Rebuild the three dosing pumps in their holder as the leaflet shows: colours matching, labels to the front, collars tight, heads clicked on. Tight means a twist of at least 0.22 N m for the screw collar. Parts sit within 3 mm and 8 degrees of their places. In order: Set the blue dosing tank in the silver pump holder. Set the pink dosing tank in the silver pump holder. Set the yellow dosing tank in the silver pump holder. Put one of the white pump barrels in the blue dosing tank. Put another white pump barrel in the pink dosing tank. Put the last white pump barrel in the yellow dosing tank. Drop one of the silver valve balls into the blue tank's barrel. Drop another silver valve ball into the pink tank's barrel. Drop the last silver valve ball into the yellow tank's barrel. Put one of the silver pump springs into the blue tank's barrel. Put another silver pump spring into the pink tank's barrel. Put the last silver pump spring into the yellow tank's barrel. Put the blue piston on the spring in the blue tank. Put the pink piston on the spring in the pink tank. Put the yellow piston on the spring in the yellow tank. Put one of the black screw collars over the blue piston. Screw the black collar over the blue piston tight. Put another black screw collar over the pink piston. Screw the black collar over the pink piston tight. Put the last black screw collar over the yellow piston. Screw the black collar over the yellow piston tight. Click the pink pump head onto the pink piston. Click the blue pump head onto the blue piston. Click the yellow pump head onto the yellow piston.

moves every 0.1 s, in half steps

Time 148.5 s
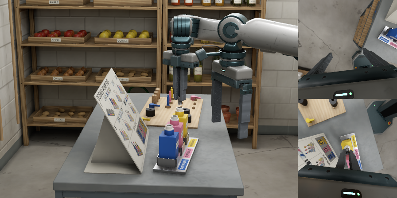C515 R532622694500600500581500441015e545565778 L558606566500600500463500593128e641552547

hold
hold
hold
R502502501
R502508501
R502512501
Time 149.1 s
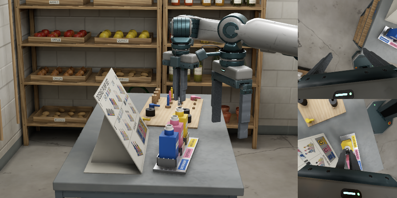C515 R532623695500600500581500441015e545565779 L558606566500600500463500593128e641552547

R502516501
R502516501
R502516501
hold
hold
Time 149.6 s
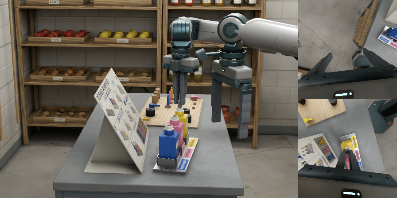C515 R532626695500600500581500441015e545567779 L558606566500600500463500593128e641552547

hold
R504498501
hold
hold
R502504501
R502510501
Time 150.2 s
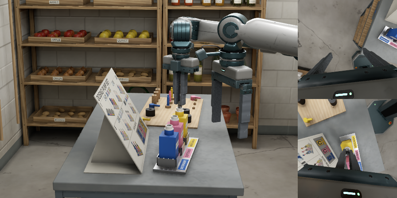C515 R532626695500600500581500441015e545568779 L558606566500600500463500593128e641552547

R502514501
R502514501
hold
R502504501500500500513
hold
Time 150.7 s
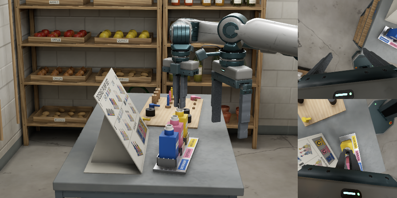C515 R532629695500600500581500441015e545569779 L558606566500600500463500593128e641552547

hold
hold
R503496503
R502484510
R500470521
R499470557
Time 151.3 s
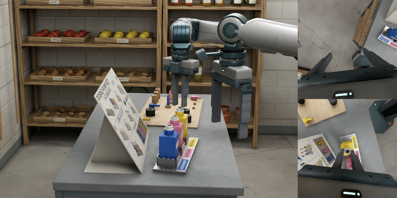C515 R532627696500600500581500441028e545568780 L558606566500600500463500593128e641552547

R497480594
R495498621e541504604
R495512634e550508612
R494522635
R495524634
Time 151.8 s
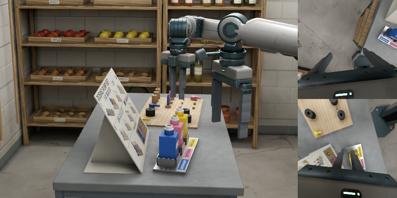C515 R531627719500600499581500441028e554569801 L558606566500600500463500593128e641552547

R495526634
R495524634
R495526634
R495526634
R495526634
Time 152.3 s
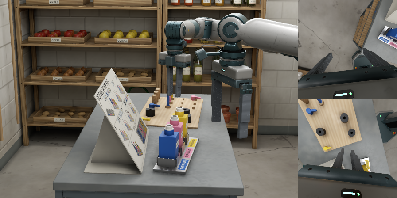C515 R529632744500600499581499441028e569573823 L558606566500600500463500593128e641552547

R495526634
R495524634
R495524634
R495524634
R495526634
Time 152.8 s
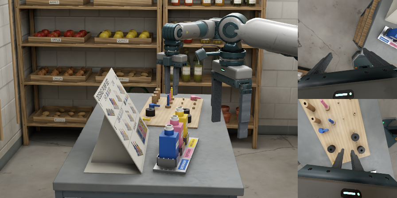C515 R527638775500600499581499441028e586575838 L558606566500600500463500593128e640552547

R495526634
R496524632
R497522625
R497520612
R498516587
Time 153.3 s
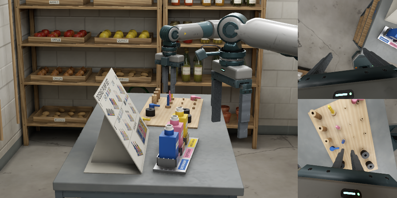C515 R525644802500600499581499441028e599576846 L558606566500600500463500593128e640552548

R500510560
R500504531
hold
hold
hold
hold
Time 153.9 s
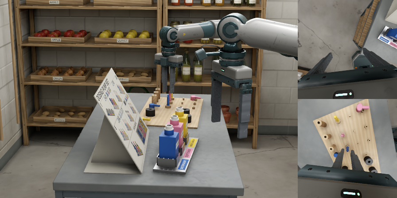C515 R525646810500600500581500441028e602575847 L558606566500600500463500593128e640552548

hold
hold
R503496497
R504496495
hold
R503496497
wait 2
R503512500
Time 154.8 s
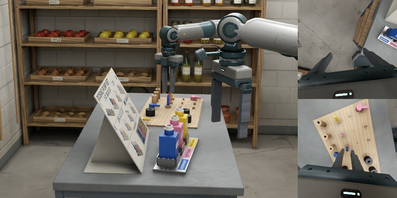C515 R525646810500600500581500441028e602575847 L558606566500600500463500593128e640552548

R503526500
R503540500
R501542498
R501536498
R501528498
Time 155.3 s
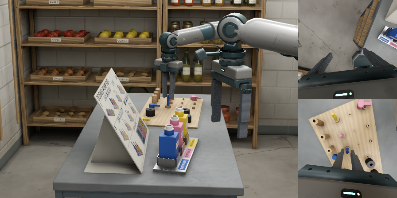C515 R525653810500600500581500441028e601576847 L558606566500600500463500593128e640552548

R503516500
R504508498
hold
hold
hold
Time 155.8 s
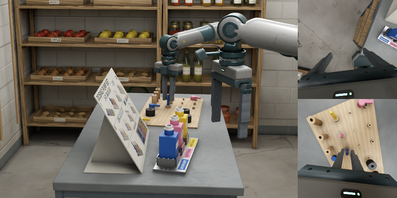C515 R525656810500600500581500441028e601576847 L558606566500600500463500593128e640552548

R503496500500502500472
hold
hold
hold
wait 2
R501480498
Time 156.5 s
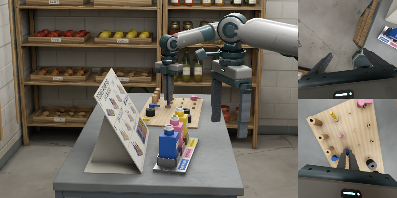C515 R525656810500600500580500441010e601576847 L558606566500600500463500593128e640552548

R502458494
R500430472
R501412443
R499414411
R500430388e439492467 Le496504502
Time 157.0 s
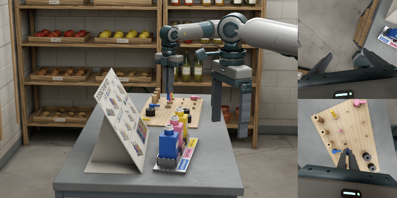C515 R525643803500600500580500441010e599576846 L558606566500600500463500593128e640552548

R499448374
R499460367
R499468364
R500472362500498500500
R499472361
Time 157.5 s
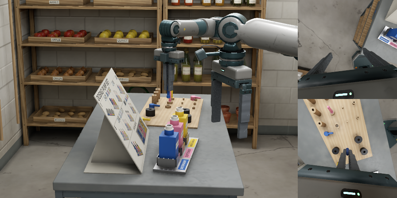C515 R524634775500600500581500441010e583574836 L558606566500600500463500593128e640552547

R499472361e412486424
R499472361
R498472362
R499472364
R499472364
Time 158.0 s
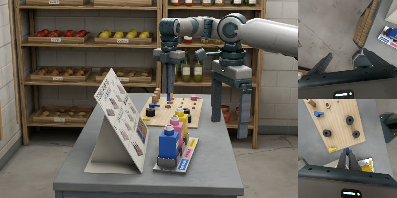C515 R523629746500600500581500441010e566571819 L558606566500600500463500593128e640552547

R499472364
R498474362e427482387
R499474361e434476385
R499474361
R499472364
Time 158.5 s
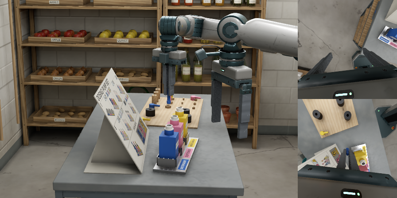C515 R523624717501600501581500441010e551567796 L558606566500600500463500593128e640553547

R499472364
R499472364
R499472364
R499474364
R499474364
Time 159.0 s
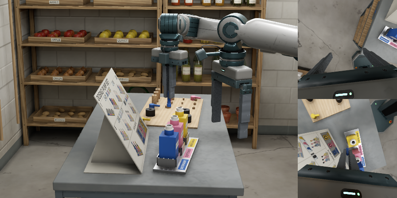C515 R522618688501600501581500441010e543563770 L558606566500600500463500593128e641552547

R499474364
R499474364
R498476365
R498480365
R497492375
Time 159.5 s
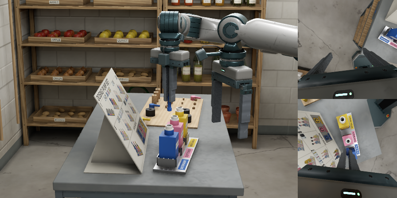C515 R522614659501600501581500441010e542560740 L558606566500600500463500593128e641552547

R499508389
R499522423
R499528457
R499522486
hold
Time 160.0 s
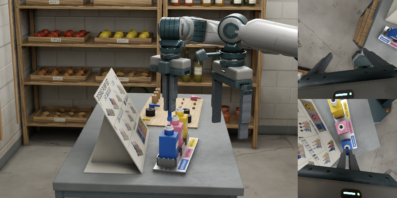C515 R521617643500600501581500441010e545561725 L558606566500600500463500593128e641552547

hold
hold
hold
hold
hold
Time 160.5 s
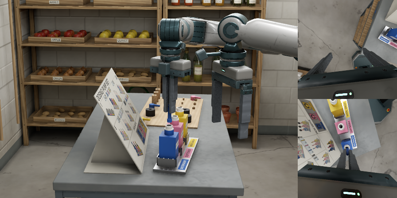C515 R521618643500600500581500441010e544561725 L558606566500600500463500593128e641552547

R501498506
R501498508
hold
hold
hold
R502504501
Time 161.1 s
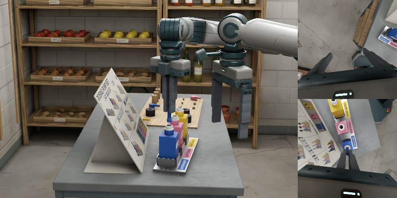C515 R521618644500600500581500441010e544562725 L558606566500600500463500593128e641552547

R502508501
R502514501
R500514503
R502516504
R502514504
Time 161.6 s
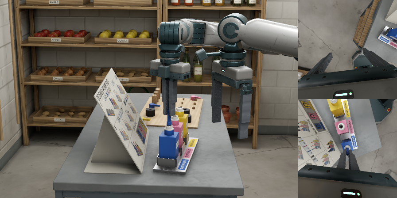C515 R521621643500600500581500441010e544563725 L558606566500600500463500593128e641552547

hold
hold
hold
hold
R502504504
R502508504
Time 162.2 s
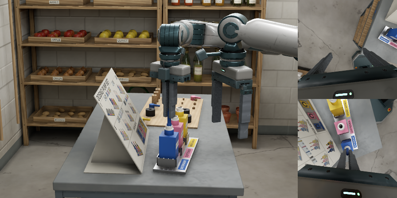C515 R521622643500600500581500441010e544564725 L558606566500600500463500593128e641552547

R500512503
R502512501
hold
R503504503500500500515
hold
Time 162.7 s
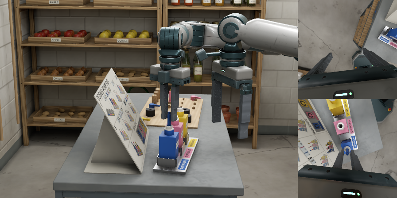C515 R521625643500600500581500441025e544565725 L558606566500600500463500593128e641552547

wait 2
R500494503
R500478503
R502458507
R503436528
R505428556
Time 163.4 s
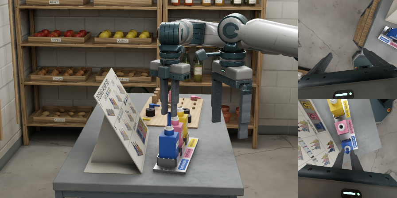C515 R521619644500600500581500441025e544562726 L558606566500600500463500593128e641552547

R506448593
R508478621e486490613
R507506639
R506518643
R509526643
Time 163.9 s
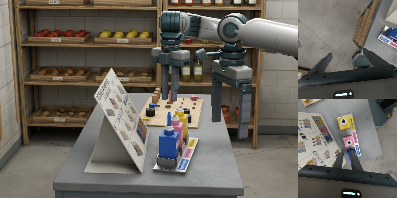C515 R522614665499600500581500441025e541560750 L558606566500600500463500593128e641552547

R509526643
R509526643
R509526643
R507528641
R507526641
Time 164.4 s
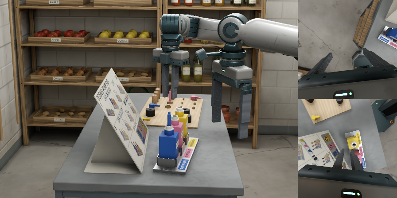C515 R523620697500600500581500441025e545565779 L558606566500600500463500593128e641552547

R508526640
R510526641e551520620
R510526641e556518614
R508524640e563512612
R508524640
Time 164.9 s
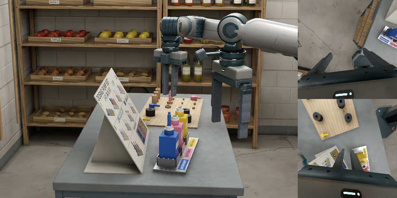C515 R524626727500600500581500441025e556569805 L558606566500600500463500593128e641552547

R508524640
R508524640
R508526640
R508526637
R510526638
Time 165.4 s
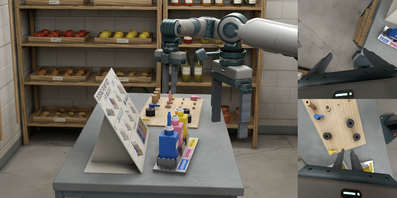C515 R525632756500600500581500441025e572573826 L558606566500600500463500593128e640552547

R508524637
R508524640
R508524640
R510524638
R510524638
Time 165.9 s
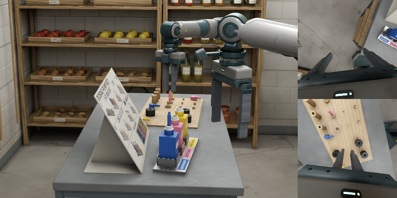C515 R526637782500600500581500441025e591575841 L558606566500600500463500593128e640553547

R510524638
R508524640
R508524637
R509522630
R508520619
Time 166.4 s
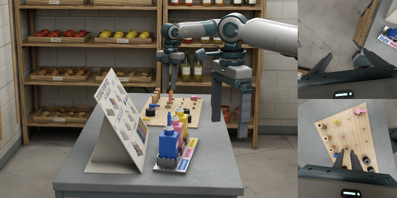C515 R527643814500600500581499441025e605575849 L558606566500600500463500593128e640553548

R507514592
R504508564
R503504534
hold
hold
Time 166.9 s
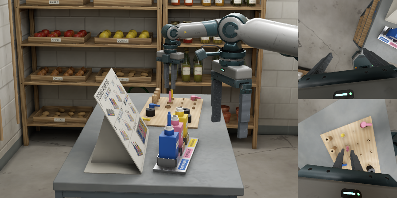C515 R527646828500600500581500441025e610575850 L558606566500600500463500593128e640553548

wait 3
R504496498
R504496495
hold
R504496495
hold
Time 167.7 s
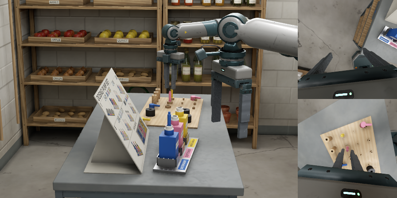C515 R528646827500600500581500441025e610575850 L558606566500600500463500593128e640553548

hold
hold
R501512498
R501526498
R501538498
R501540498
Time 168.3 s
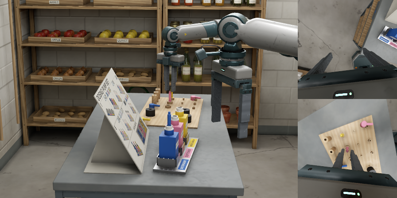C515 R528649827500600500581500441025e609575850 L558606566500600500463500593128e640553548

R504536498
R504530498
R503518500
hold
hold
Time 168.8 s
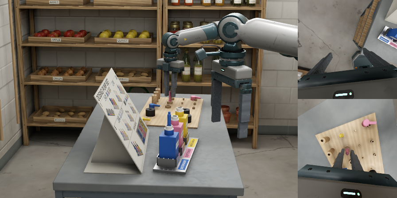C515 R528656827500600500581500441025e609575850 L558606566500600500463500593128e640553548

hold
R504496498500500500474
hold
hold
R501498498
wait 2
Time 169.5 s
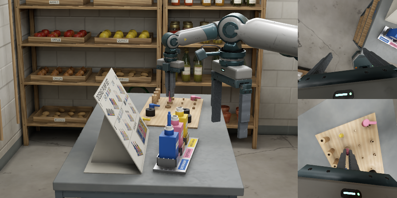C515 R528656827500600500581500441010e609575850 L558606566500600500463500593128e640553548

hold
R503478500
R502456494
R503426471
R502412442
R502414408500500500500
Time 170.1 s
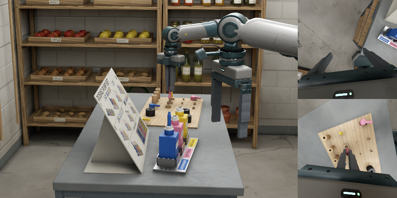C515 R528648825500600500581500441010e609574850 L558606566500600500463500593128e640553548

R500430385
R501448371
R501460365
R502466361e427498463 Le496504502
R502468361e421494457 Le499498502
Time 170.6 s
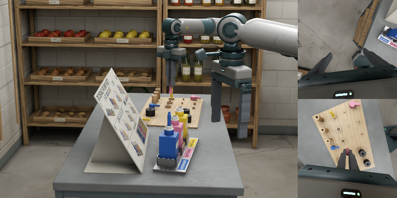C515 R527636800500600500581500441010e598575845 L558606566500600500463500593128e640553548

R502468361e416490451
R502470361e414490444
R500472359e412492440
R500472359e410486430
R503472359e409488424
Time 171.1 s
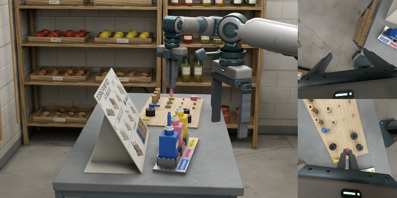C515 R527629768500600500581500441010e580573834 L558606566500600500463500593128e640552548

R503470359e410488417
R503470359e412484411
R502472361
R500470359
R500472359
